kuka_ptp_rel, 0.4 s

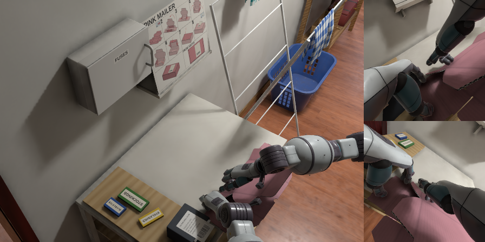R joints 38 22 -52 113 13 -94 56, 538 17 823, -19 0 -98, 98 0 -19, 0, tips 83 118 98, 33 100 130, 7 112 139. L joints 29 46 -42 114 28 -56 39, 574 148 804, 0 -15 -99, -97 26 -3, 67, tips 21 -13 153, 30 -101 155, 6 -101 154. Torso joints 542. Base. Camera 249 825 2094, 41 -55 -73, -80 -60 0

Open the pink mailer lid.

R: PTP_REL {A1 -0.06, A2 -0.03, A3 -0.07, A4 -0.08, A5 -0.09, A6 0.08, A7 0.03}
R: SET_middle({middle_x 0.1, middle_y -5.0, middle_z -1.6})
L: GRIP(53.3)
L: SET_thumb({thumb_x 0.5, thumb_y -9.9, thumb_z 0.3})
L: SET_index({index_x 0.0, index_y 2.8, index_z -0.2})
L: SET_middle({middle_x -0.5, middle_y 3.5, middle_z -0.4})
